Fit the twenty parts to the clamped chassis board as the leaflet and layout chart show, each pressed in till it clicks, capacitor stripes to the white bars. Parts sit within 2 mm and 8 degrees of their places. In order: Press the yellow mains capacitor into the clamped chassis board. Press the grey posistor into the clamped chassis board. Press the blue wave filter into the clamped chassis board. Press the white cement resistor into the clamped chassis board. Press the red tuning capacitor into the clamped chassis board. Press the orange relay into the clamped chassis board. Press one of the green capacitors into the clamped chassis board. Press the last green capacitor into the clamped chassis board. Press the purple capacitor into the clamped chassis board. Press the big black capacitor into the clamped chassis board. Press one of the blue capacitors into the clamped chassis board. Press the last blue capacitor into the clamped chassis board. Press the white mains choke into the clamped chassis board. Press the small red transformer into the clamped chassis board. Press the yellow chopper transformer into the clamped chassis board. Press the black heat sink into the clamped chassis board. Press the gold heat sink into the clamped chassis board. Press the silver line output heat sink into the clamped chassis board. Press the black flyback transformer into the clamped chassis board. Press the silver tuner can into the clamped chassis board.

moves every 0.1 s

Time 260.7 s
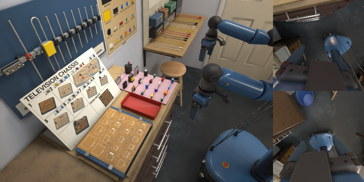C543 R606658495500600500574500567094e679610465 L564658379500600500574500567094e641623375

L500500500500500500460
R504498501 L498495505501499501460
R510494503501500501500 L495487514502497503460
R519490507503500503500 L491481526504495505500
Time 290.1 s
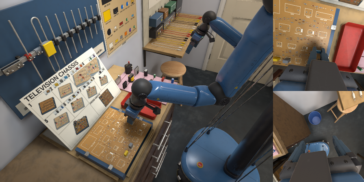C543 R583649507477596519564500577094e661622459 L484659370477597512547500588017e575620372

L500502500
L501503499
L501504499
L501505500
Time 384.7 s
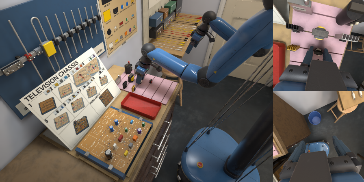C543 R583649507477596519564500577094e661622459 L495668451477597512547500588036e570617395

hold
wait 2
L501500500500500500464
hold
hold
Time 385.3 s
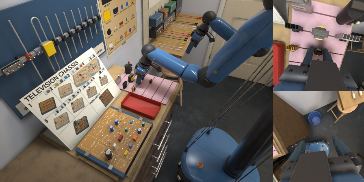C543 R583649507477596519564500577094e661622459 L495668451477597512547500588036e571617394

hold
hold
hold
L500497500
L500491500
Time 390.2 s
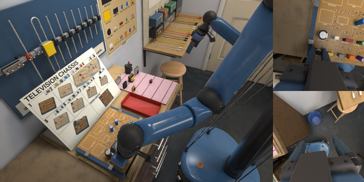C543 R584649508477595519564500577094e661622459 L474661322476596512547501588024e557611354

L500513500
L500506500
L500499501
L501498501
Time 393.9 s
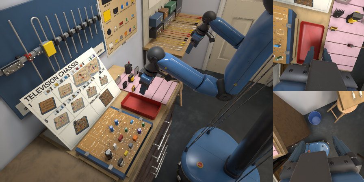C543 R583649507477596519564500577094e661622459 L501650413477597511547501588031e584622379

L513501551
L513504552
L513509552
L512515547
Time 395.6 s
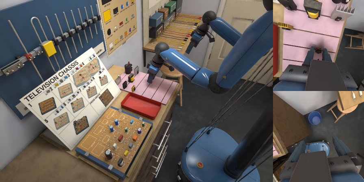C543 R584649507477596519564500577094e661622459 L512667451477597512547500588031e582621388

L500507500
hold
L500500500
hold
L500500500501500500469
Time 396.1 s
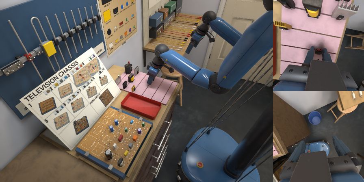C543 R583649507477596519564500577094e661622459 L512669451477597512547500588031e582621388

hold
hold
hold
hold
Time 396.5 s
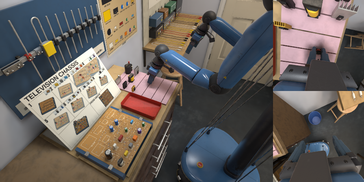C543 R583649507477596519564500577094e661622459 L512669451477597513547499588019e582621388

hold
L500499500
L500495500
L500489499
L496482494
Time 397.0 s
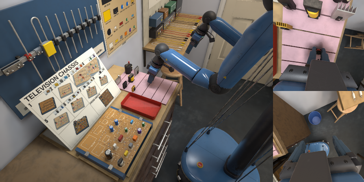C543 R583649507477596519564500577094e661622459 L512667450477596513547499588019e582621388

L491477488
L485476480
L480478472499500500500
L474483464
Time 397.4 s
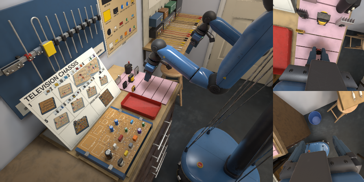C543 R584649507477596519564500577094e661622459 L505657442477597513547499588019e579620387

L471489459
L469494457
L469498457
L469500457
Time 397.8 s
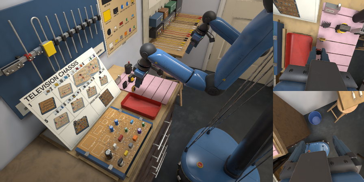C543 R583649507477596519564500577094e661622459 L491654424477597513547499588019e574619385

L470500457
L469499457
L469499457
L469499457
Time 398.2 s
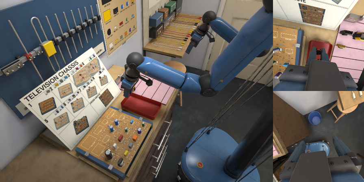C543 R584649507477596519564500577094e661622459 L477654406477597513547499588019e566617381

L469500457
L469500458
L470500458
L472502461
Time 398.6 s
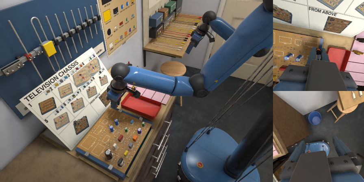C543 R583649507477596519564500577094e661622459 L463654387477597513547500588019e554613376

L475504465
L480507472
L485509479
L491508487
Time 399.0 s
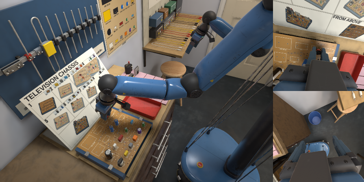C543 R583649507477596519564500577094e661623459 L453657375477597513547500588019e546608372

L495505492
L498502497
hold
hold
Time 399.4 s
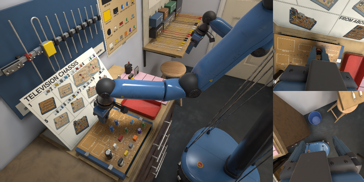C543 R583649507477596519564500577094e661622459 L452659373477597512547500588019e545607371

L501501500
L501503500
L500504500
L500504500
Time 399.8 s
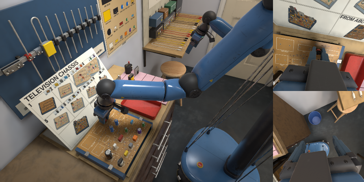C543 R583649507477596519564500577094e661622459 L452660373477597512547500588019e545607371

L500505500
L500507500
L500510500
L501513500
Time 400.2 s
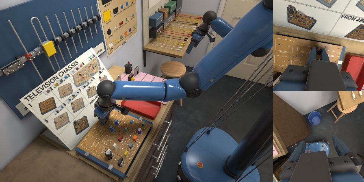C543 R584649507477595519564500577094e661622459 L452661373476596512547500588019e545607371

L501514500
L501512500
L501506500
L501501500
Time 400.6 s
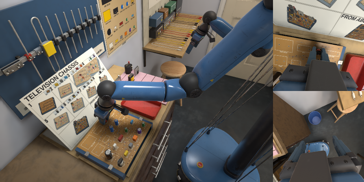C543 R584649507477596519564500577094e661622459 L452661373477596512547500588019e545607371

L501499500
hold
hold
hold
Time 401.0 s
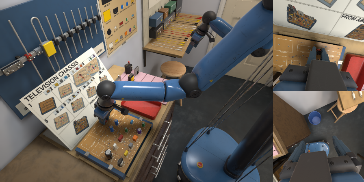C543 R583649507477596519564500577094e661623459 L452661373477596512547500588019e545607371

hold
L501499500500500500531
hold
hold
hold
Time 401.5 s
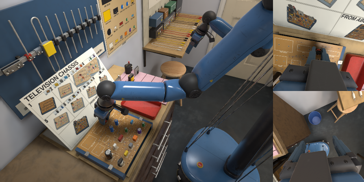C543 R583649507477596519564500577094e661622459 L452661373477596513547500588029e545607371

hold
hold
hold
hold
L500497500
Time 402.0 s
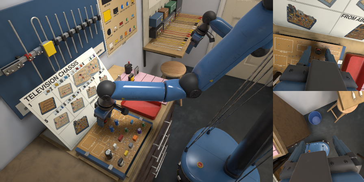C543 R583649507477596519564500577094e661622459 L452661373477597512547500588050e545607371

L500491500
L501484504
L503478510
L506478519
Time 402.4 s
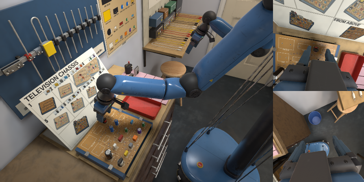C543 R583649507477596519564500577094e661622459 L453653376477596512547500588050e545608372

L510483530
L513490540
L515496547
L516500550
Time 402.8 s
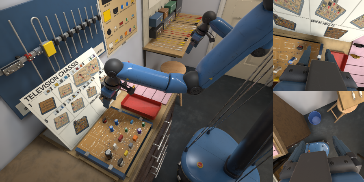C543 R583649507477596519564500577094e661622459 L459650394477597512547500588050e550610378

L516501552
L516500552
L516500552
L516500551
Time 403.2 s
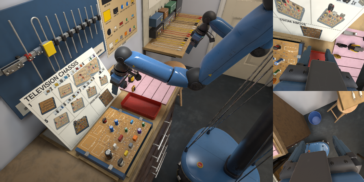C543 R583649507477596519564500577094e661622459 L467650417477597512547500588050e554612386

L517500551
L517501552
L516503552
L515506550
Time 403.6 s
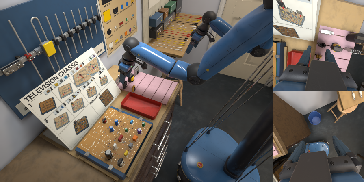C543 R583649507477596519564500577094e661622459 L474651436477597512547500588050e557612394

L514510546
L512511538
L510511530
L507509521
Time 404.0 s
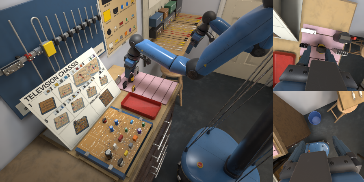C543 R583649508477596519564500577094e661622459 L480656455477597512547500588050e558610401

L504506512
L502504506
hold
hold
hold
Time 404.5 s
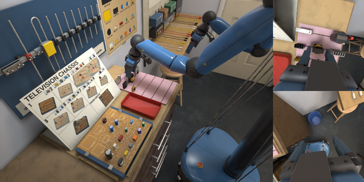C543 R583649507477596519564500577094e661622459 L481658457477596512547500588050e558610402

hold
L501503500
L501507500
L501512500
L500514500
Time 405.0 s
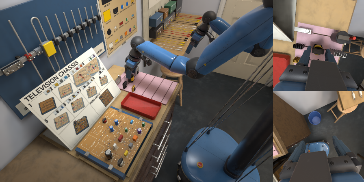C543 R584649507477596519564500577094e661622459 L481661457477596512547500588050e559610402

L500513500
L500509500
L501505499
hold
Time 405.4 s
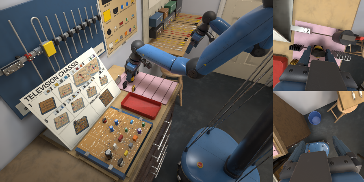C543 R583649507477596519564500577094e661622459 L481665457477597512547500588050e559610402

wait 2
L500499500500500500460
L500499500500500500460
L500500500500500500460
L500500500
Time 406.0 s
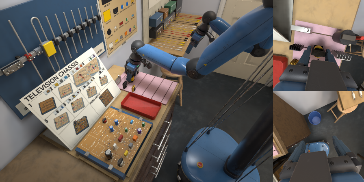C543 R583649507477596519564500577094e661622459 L481665457477597512547500588044e559610402

hold
L500501500500500500490
L500500500500500500490
L500494500500500500490
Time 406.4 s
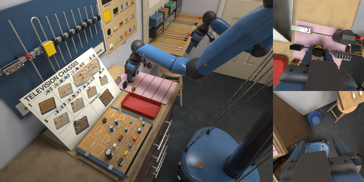C543 R584649507477596519564500577094e661622459 L481665457477597512547500588040e559610402

L500486499
L499476495
L497469488
L495465479
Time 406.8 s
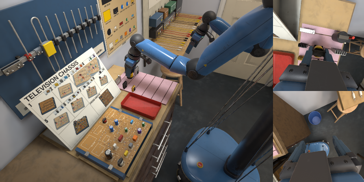C543 R583649508477596519564500577094e661623459 L480654453477596513547500588040e559610401

L494466470
L492469463
L490472458
L490478455
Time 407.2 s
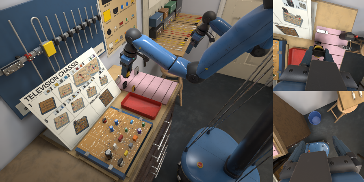C543 R583649507477596519564500577094e661622459 L476640437477596513547500588040e557611396

L490484455
L490491455
L490497456
L490500456
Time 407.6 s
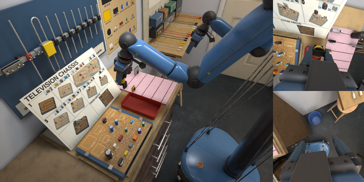C543 R583649507477596519564500577094e661622459 L471637418477596513547500588040e555612389

L490500456
L490499456
L490499456
L490499456
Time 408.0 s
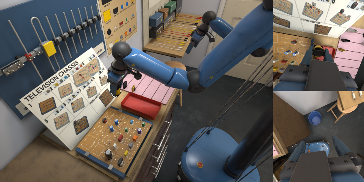C543 R583649507477596519564500577094e661622459 L466637398477596513547500588040e553612381

L490499456
L490499456
L491500456
L491500456
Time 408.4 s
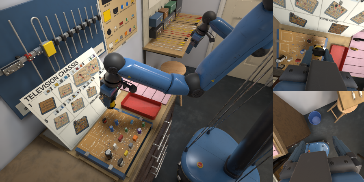C543 R583649507477596519564500577094e661622459 L461638381477597513547500588040e549610374

L490499456
L490503456
L490508456
L490514456
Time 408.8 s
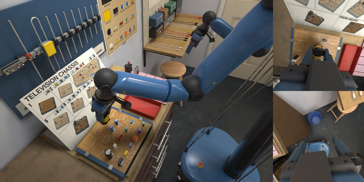C543 R583649507477596519564500577094e661622459 L455640360477597513547499588040e545607367

L490517457
L491520459
L492520463
L494520471
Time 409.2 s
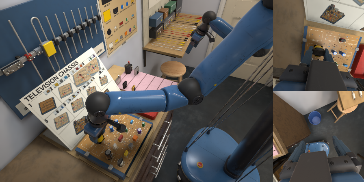C543 R583649507477596519564500577094e661622459 L451649343477597513547499588040e541603359

L496518479
L497513487
L499508493
L500504497
